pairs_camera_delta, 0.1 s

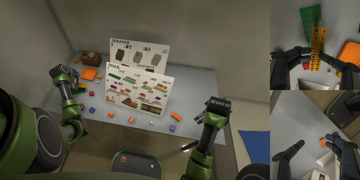R 383 154 753, -7 52 85, -82 46 -34, 56, tips 0 -37 145, 12 36 147, -12 36 147. L -423 -33 964, -2 56 83, 8 -83 55, 17, tips 0 18 128, 12 -17 130, -12 -17 131. Base. Head 12 59. Camera 1635, 0 -51 -86

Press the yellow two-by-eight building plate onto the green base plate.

R: position x=+0 y=+0 z=+0 grip=-1 thumb thumb_x=+0 thumb_y=+0 thumb_z=+0 index index_x=+0 index_y=+0 index_z=+0 middle middle_x=+0 middle_y=+0 middle_z=+0 | L: position x=-25 y=+21 z=+24 rotation rx=+3.5 ry=-6.3 rz=-12.0 grip=-15 thumb thumb_x=+0 thumb_y=-9 thumb_z=-5 index index_x=+0 index_y=+7 index_z=-4 middle middle_x=+0 middle_y=+9 middle_z=-4 | base forward=+0 left=+0 turn_left=+0.0 | head pan=-0.1 tilt=+0.0
